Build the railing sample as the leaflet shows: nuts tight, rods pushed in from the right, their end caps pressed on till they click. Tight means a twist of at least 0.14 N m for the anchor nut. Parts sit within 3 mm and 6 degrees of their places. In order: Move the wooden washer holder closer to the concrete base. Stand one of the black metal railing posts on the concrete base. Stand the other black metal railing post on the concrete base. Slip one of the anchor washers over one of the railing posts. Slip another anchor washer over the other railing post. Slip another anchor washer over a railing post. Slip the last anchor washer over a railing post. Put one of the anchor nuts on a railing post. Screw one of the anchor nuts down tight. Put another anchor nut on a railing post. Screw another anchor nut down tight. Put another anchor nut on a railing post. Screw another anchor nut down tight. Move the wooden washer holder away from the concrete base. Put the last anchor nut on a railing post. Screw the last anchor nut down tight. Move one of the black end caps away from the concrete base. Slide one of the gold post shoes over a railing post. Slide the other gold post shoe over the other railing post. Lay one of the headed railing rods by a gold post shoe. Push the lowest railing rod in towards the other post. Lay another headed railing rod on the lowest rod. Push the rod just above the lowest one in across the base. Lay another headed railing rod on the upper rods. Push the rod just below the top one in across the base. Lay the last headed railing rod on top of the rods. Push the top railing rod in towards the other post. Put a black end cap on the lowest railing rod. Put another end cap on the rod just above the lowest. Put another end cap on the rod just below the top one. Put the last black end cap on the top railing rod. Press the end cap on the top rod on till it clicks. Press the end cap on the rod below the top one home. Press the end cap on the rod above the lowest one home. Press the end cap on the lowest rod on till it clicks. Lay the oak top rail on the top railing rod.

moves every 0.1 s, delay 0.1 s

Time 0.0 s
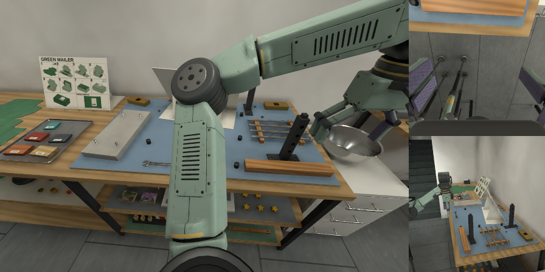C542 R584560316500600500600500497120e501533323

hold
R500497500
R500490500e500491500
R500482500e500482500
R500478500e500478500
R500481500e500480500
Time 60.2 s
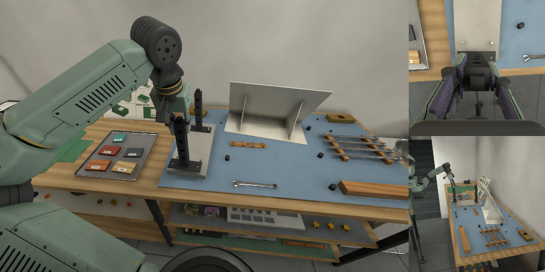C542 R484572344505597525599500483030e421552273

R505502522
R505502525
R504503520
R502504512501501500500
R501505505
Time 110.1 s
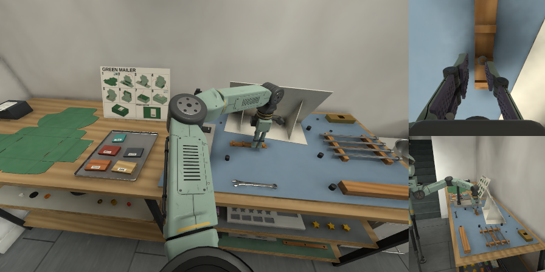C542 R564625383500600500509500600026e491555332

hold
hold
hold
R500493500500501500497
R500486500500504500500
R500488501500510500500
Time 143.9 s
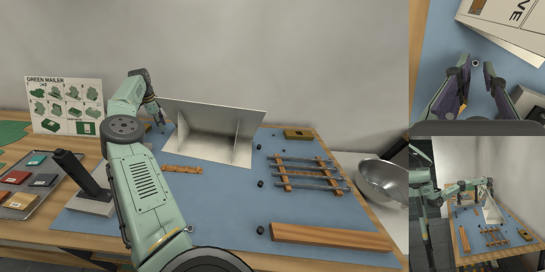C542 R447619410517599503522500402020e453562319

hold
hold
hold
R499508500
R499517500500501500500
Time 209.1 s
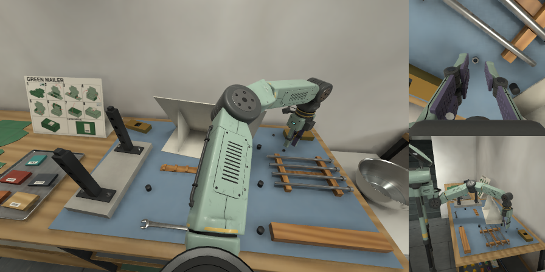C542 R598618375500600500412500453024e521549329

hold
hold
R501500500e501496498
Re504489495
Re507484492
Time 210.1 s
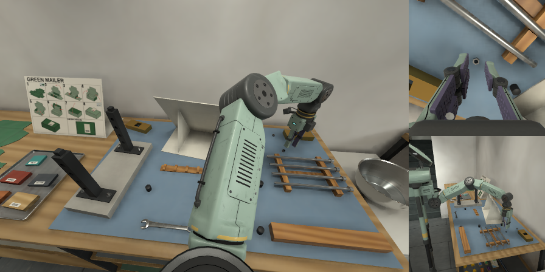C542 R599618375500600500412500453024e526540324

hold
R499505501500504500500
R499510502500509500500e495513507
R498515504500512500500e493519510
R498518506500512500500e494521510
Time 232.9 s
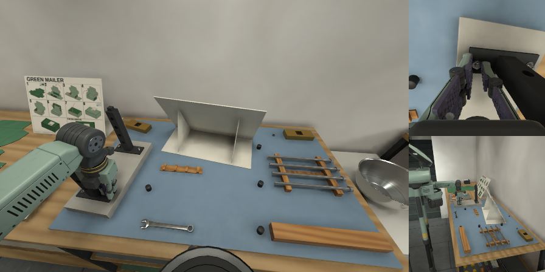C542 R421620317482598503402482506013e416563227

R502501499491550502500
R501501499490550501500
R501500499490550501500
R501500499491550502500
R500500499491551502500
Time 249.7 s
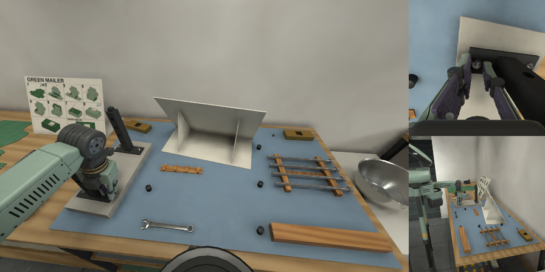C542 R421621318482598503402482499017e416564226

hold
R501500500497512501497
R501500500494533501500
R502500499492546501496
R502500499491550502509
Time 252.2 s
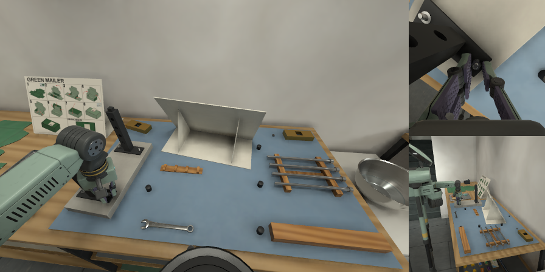C542 R422621316482598503578512562017e416564225

R501500502510446498500
R501500502510446498500
R500499502510446498500
R499500502510446498500
R499500501508457499500
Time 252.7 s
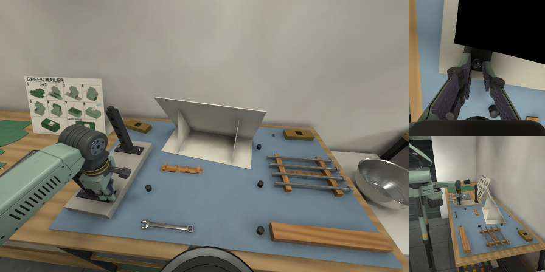C542 R422621317482598503488495599017e416565226

R500500501504481500500
R500500500501495500500
R500500500
hold
R500500500500498500500
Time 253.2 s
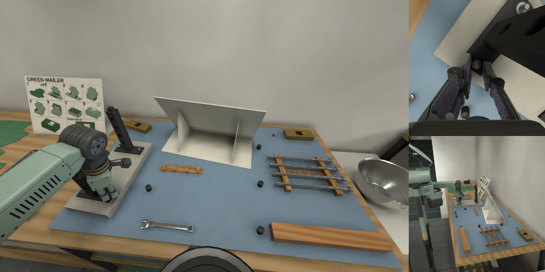C542 R422621317482598503451488586017e416564226

R501500501501495500500
R501500501501495500483
R501500501501497500500
hold
R500500500
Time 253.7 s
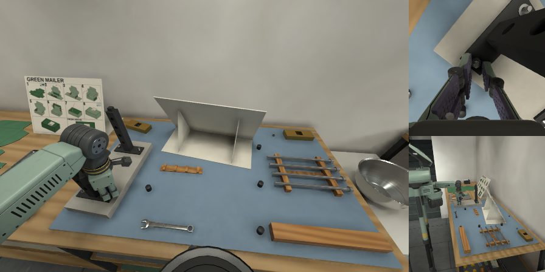C542 R422621317482598503445487583014e416564227

hold
hold
hold
hold
R500500500498508500500
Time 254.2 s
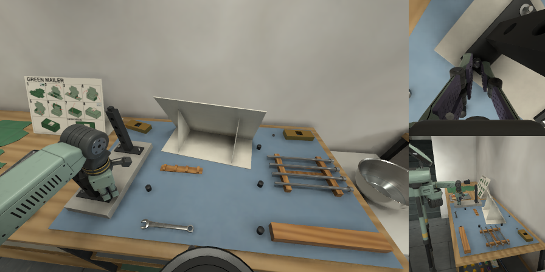C542 R422621317482598503445487583012e416564227

R500500500496521500500
R500500499495529501500
R500500499495532501500
R500500499494533501500
R500500499494533502500
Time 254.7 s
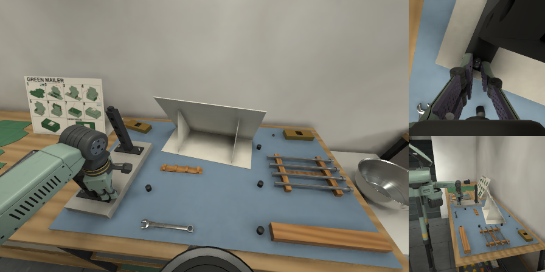C542 R422621317482598503475492596012e416564226

R500500499494533502500
R499500499494533501500
R499500499493533501500e499504500
R499500500493534502500
R499500500495525502500
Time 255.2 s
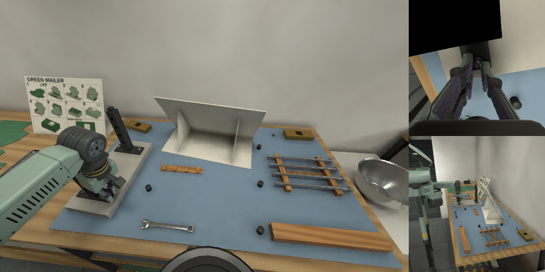C542 R422621316483598503541504591012e416565225

R500500501498513501500
R500500501
hold
hold
R500500501500500501510
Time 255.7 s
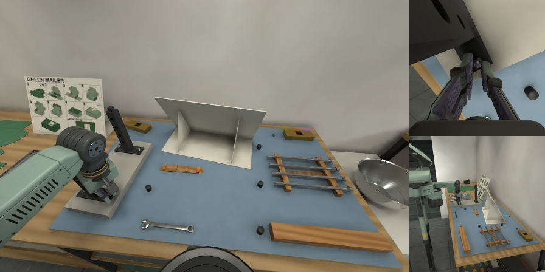C542 R422621315483598503561508579012e416565224

R500500501500500501506
hold
hold
hold
hold
R501493500
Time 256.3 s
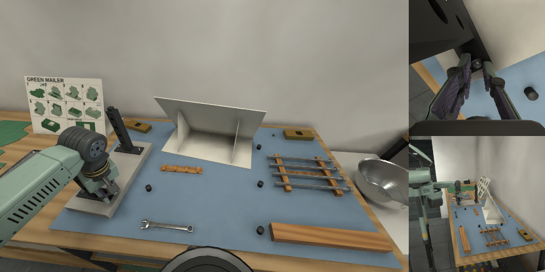C542 R422621315482598503561509579018e416565225

R505485500
R514479501
R524477504
R533476508
R537474511
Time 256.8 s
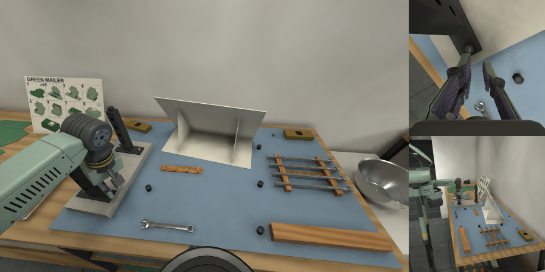C542 R430611317482598504561508579018e417560227

R531470517
R519467522
R498470526
R479476526
R469486521
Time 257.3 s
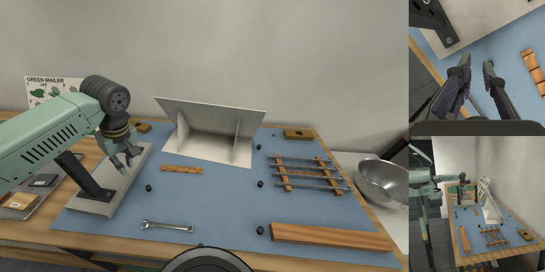C542 R438595328482598503561509579018e417550241

R469493515
R476498510
R484499506
R491500503
R496500501
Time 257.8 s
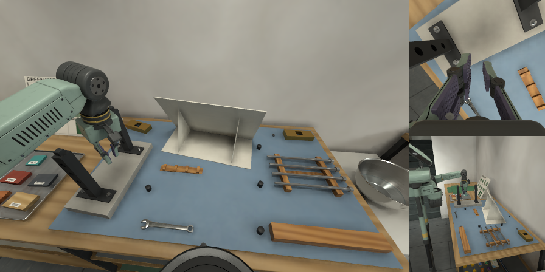C542 R426592334482598503561509579018e418550246

R498500500500500500500
R499500500
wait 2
B500499500
B500496500
B499491500
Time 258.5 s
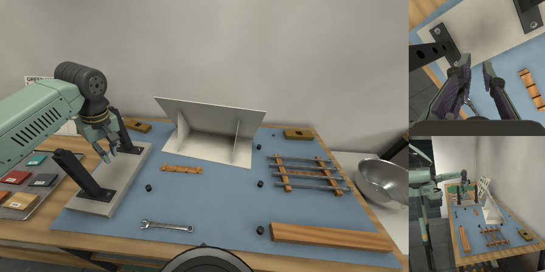C542 R425592334482598503561508579018e418550246

B499486500
B499481500
B498477500
B498473499
B498469499
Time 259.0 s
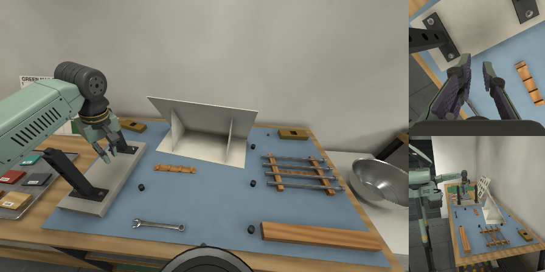C542 R425592334482598503561508579018e418550246

B498465500
B497463500
B497462499
B497460499
B497458500
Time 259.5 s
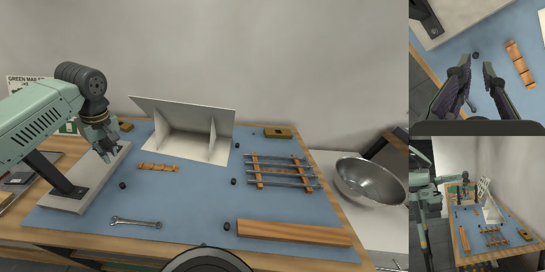C542 R425592334482598503561508579018e418550246

B497458500
B497458500
B497458499
B498459499
B498460499
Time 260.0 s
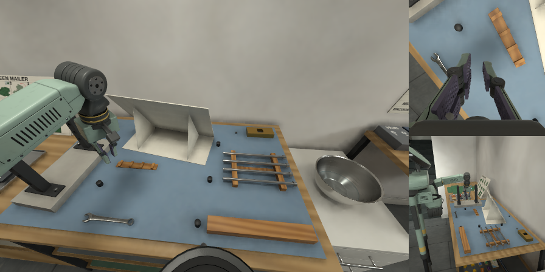C542 R425592334482598503561509579018e418550246

B497463500
B497465500
B498468500
B498471500
B498475500
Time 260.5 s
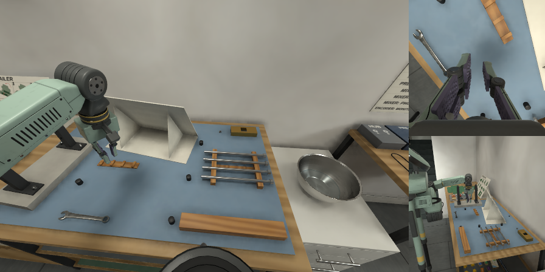C542 R425592334482598503561509579018e417550246

B499480499
B499484499
B499488500
B500493500
hold
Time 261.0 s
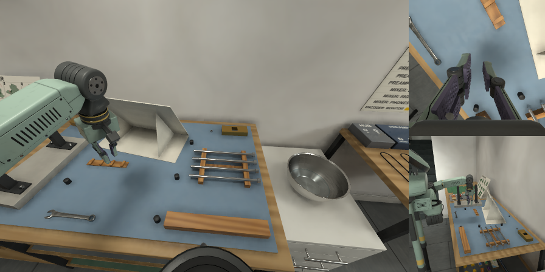C542 R425592334482598503561509579018e417550246

hold
hold
hold
hold
hold
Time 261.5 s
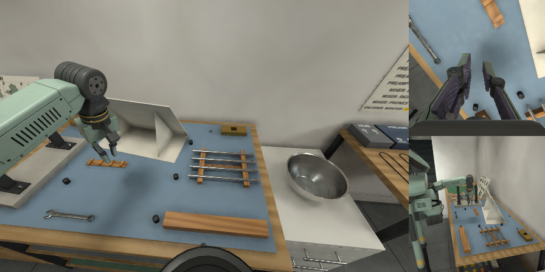C542 R425592334482598503561509579018e418550246

R508500498500500500506
R519501495500501499500
R533501493499502499500
R545502492499503498500
R551502495499503498500
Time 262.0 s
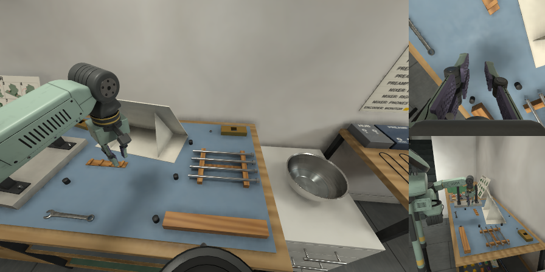C542 R436593332483599503562508578024e418549246

R553502499499504498500
R555503504499504498500
R555504508499504497500
R555505512499504497500
R553506517499504497500
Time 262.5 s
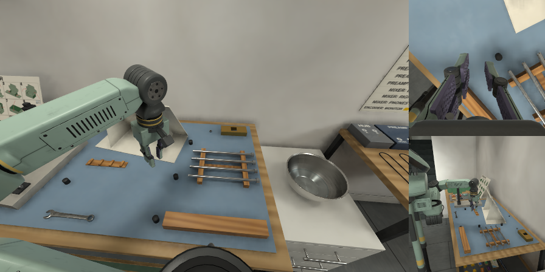C542 R465594333486599503568507573024e420546257

R551507522499505497500
R547507526499505498500e519494547
R543508531499504498500e522496547
R541508535500504497500
R537510539500504497500
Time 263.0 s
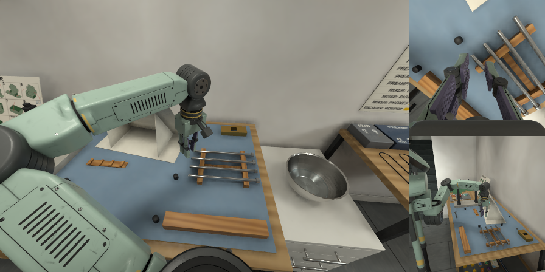C542 R491598347490600501574507567024e429543283

R532511542500504498500
R528512546500504498500
R524512548501504498500
R519513550501504497500
R514514551501504497500
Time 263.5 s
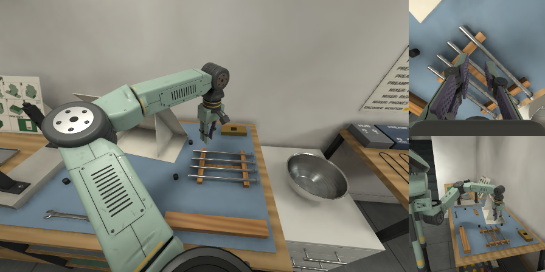C542 R508604371494600500579505561024e445547307

R509515552501504498500
R506516554501505498500
R501516553501505498500
R497516551501504499500
R495515547501503499500
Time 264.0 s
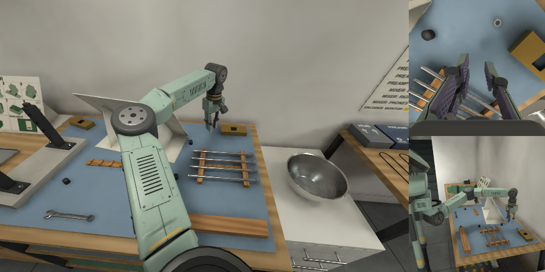C542 R512613399498600499584502554024e462557323

R494513540501503499500
R493510530501502499500
R494507520502502499500
R495504511502501500500
R497501505
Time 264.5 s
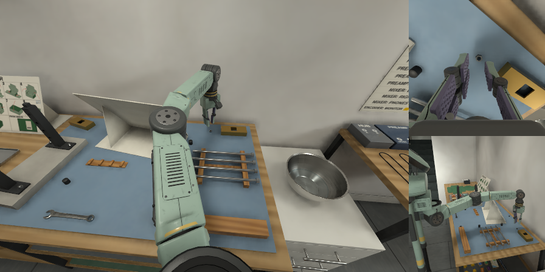C542 R509618416501600499586500551024e479564331

hold
R499500501
hold
hold
hold
Re501493499
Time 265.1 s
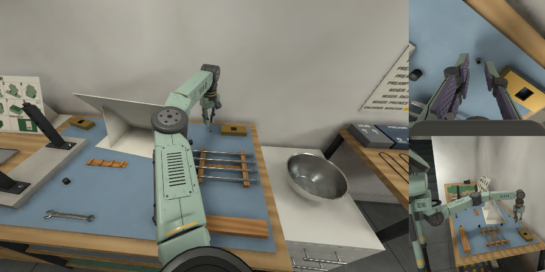C542 R509618416500600500586500551024e480564331

Re503486498
Re505484499
Re505485498
Re506485498
Re507485498
